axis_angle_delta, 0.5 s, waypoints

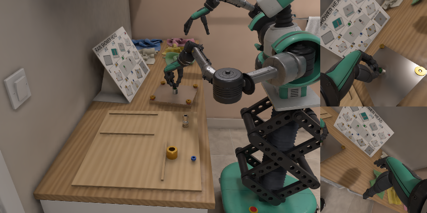R 400 -328 239, 0 0 -100, 100 0 0, 96, tips 15 -12 123, 21 106 124, 4 106 125, -13 107 122, -28 104 102. L 508 -21 73, 0 -1 -100, -87 49 0, 11, tips 16 -33 125, 25 -60 126, 7 -60 125, -10 -43 56, -22 -42 51. Base. Camera 446 1185 625, 10 -87 -49, -100 -10 -3

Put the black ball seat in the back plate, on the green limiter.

left position: -0.2 -0.3 -1.0; rotation: 0.80 0.60 -0.08 0.5; gripper: 0.0; thumb: 0.2 -1.3 -0.4; index: -0.2 0.8 -0.3; middle: -0.1 0.6 -0.3; ring: 0.0 0.0 0.0; little: 0.1 0.1 0.0
base: 0.0 0.0 0.0
